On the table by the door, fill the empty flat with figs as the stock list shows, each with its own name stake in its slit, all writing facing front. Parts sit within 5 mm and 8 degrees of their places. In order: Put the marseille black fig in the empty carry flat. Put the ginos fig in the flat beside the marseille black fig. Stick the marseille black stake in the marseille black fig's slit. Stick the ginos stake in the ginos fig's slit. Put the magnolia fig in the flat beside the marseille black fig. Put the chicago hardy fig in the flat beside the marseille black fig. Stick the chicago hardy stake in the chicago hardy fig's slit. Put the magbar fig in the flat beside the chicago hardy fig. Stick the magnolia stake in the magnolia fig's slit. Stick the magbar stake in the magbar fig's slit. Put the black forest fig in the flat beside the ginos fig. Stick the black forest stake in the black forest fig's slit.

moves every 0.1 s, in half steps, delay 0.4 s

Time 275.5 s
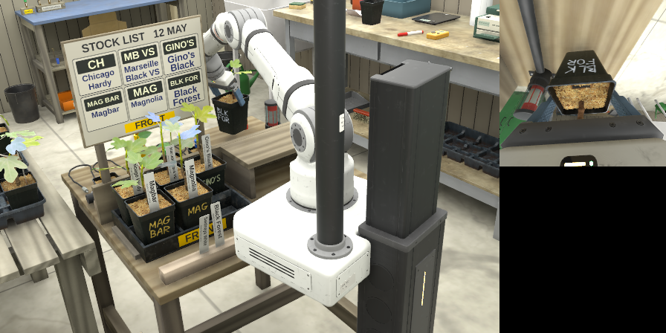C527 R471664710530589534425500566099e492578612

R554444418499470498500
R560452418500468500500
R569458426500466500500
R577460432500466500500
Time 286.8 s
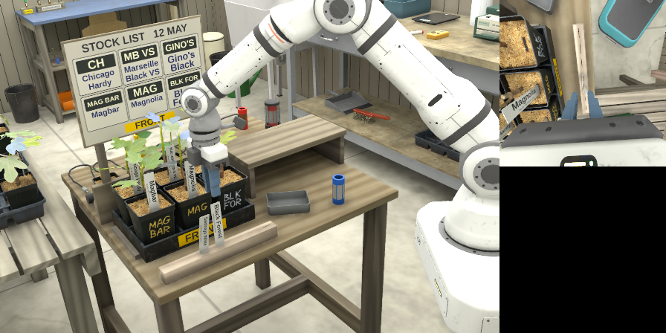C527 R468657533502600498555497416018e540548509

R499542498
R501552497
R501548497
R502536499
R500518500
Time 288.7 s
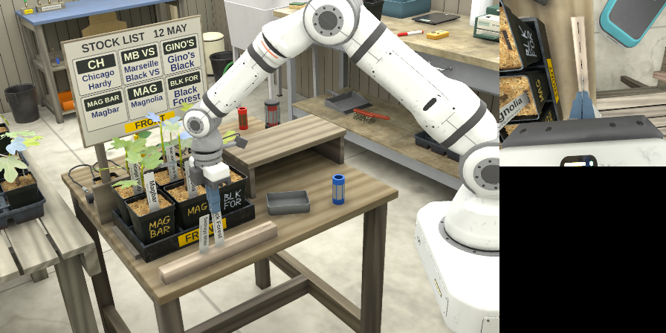C527 R468669533502600498555497417000e536553510

R503406524501500502500
R508396539
R509396556
R512404570503500501500
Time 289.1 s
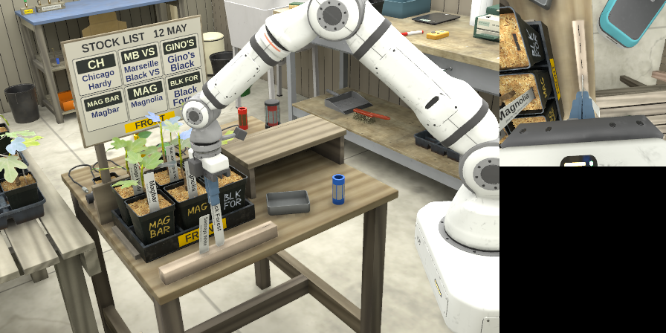C527 R468662533502600497555497417000e538551510

R514418584
R517430593503500501500
R517456601
R517486600
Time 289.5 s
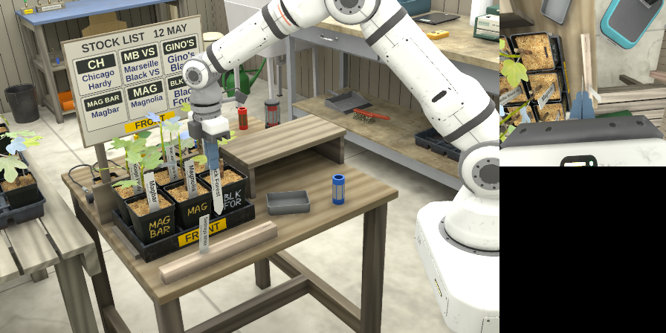C527 R469642542501600498555498417000e545544510

R514522586502500499500
R510542564
R505546534
R500536513
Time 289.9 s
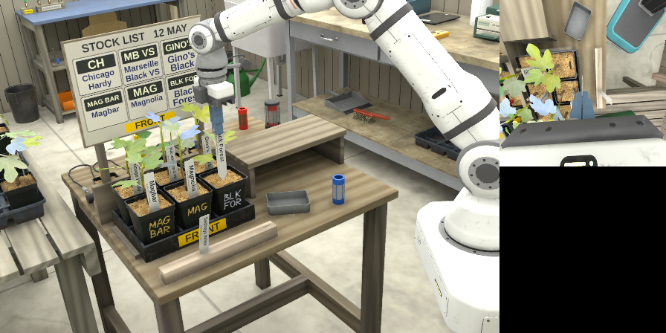C527 R472629561500600499555499417000e549543516

R501520502
hold
hold
hold
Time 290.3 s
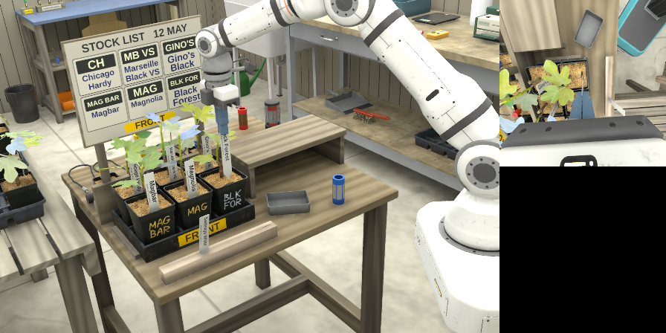C527 R474637572500600500555500417000e547548524

R500506500500498500500
R501514502
R501520502500498500500
R501524502
R500530500
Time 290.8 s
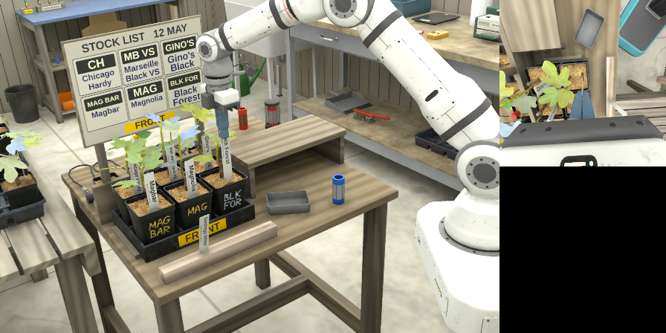C527 R474638572500600500555500417000e547549524

R500538500
R500546500
R500546500
R500540500
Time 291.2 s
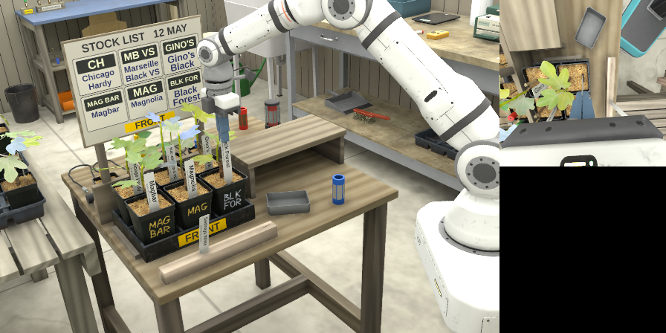C527 R474642572500600500556500417000e546550525

R500534500
R500522500
hold
hold
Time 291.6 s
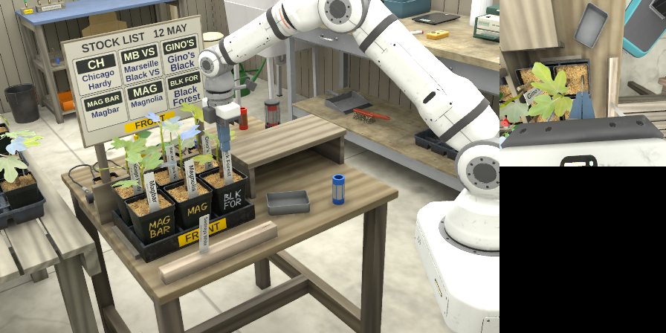C527 R474649572500600500556500417000e544552526

R500506500
R500502500500500500514
hold
hold
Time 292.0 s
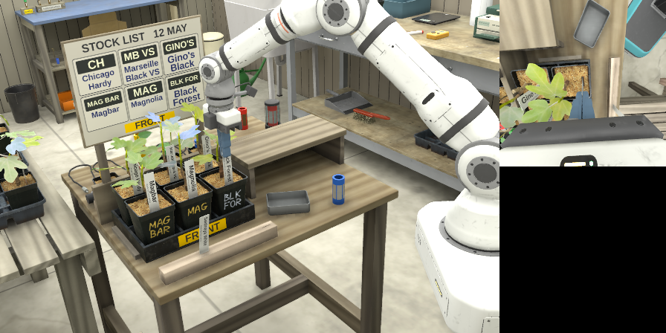C527 R474652572500600500556500417000e544553527

hold
hold
hold
R500486500
R500472500
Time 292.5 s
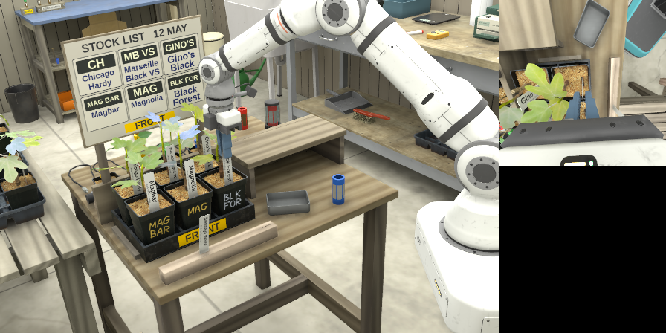C527 R474652572500600500556500417014e544553526

R503452497
R509440489
R524430469
R538430448
R549438428
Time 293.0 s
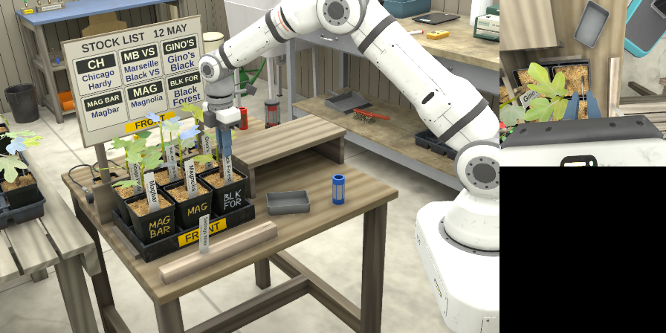C527 R474650572500600500556500417014e544552526

R552452419500500500540
R547468422499500498540
R542482432497500499540
R531494451497500499540
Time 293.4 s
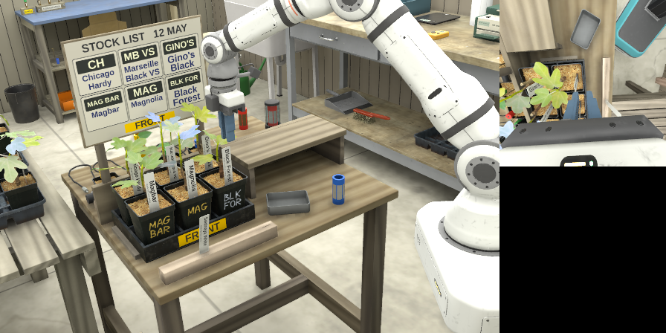C527 R478637567500600500556501417014e551544520

R521498468500500500540
R510500484500500500540
R502500493500500500532
hold
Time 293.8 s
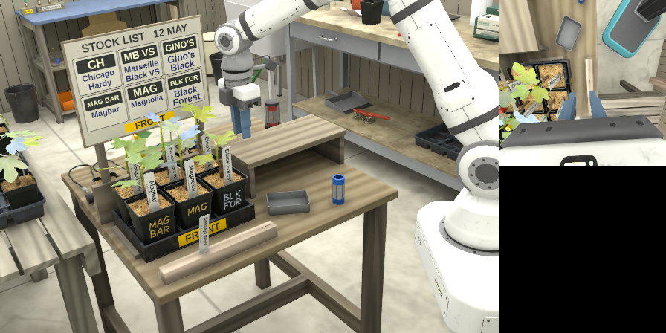C527 R487629552500600500556500417030e561533510

R500500500
hold
hold
hold
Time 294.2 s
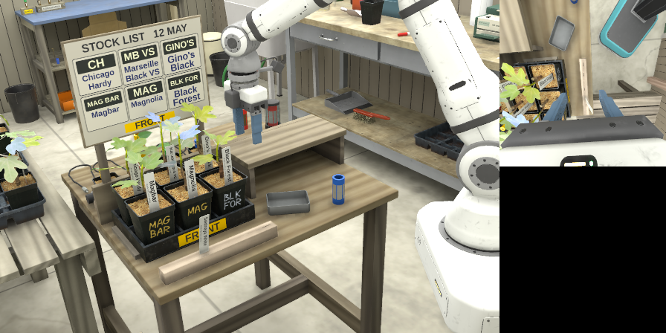C527 R490629547500600500556500417066e564531508

hold
hold
hold
hold
